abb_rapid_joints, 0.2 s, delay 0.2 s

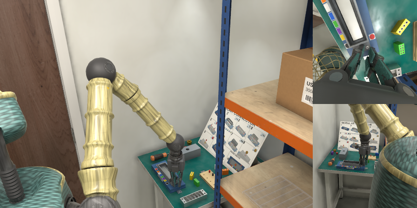R joints 136 0 -45 126 60 -34 107, 488 -535 51, 1 -1 -100, -29 -96 1, 14. Torso joints 561. Camera -612 -377 1009, 90 -6 -43, -10 -99 -6
MoveAbsJ [136.3,-0.4,-44.7,126.2,60.1,-34.3,106.7], vmax, fine, tool0;
g_MoveTo 14.5;
Set_torso [560.8];

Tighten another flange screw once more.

MoveAbsJ [140.8,2.8,-41.9,127.1,51.8,-30.0,87.3], vmax, fine, tool0;
